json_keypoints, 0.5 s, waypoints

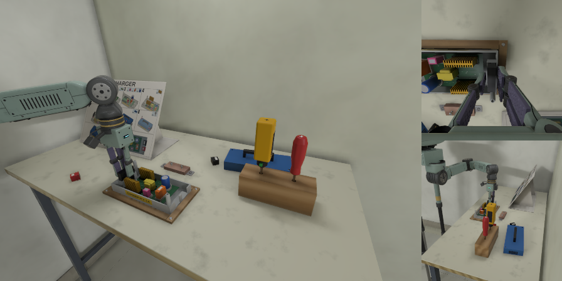R 588 138 852, 0 -2 -100, -1 100 -2, 23. Base. Camera 274 -333 1182, 80 42 -43, 46 -89 -3
{"arm": {"points": [588.4, 140.0, 972.1, 588.0, 116.1, 852.6, 587.8, 159.0, 851.7]}, "base": [0.0, 0.0, 0.000]}

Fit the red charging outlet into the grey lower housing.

{"arm": {"points": [579.6, 166.3, 1016.9, 583.4, 134.0, 897.5, 575.2, 193.5, 896.3]}, "base": [-0.2, 0.1, 0.000]}
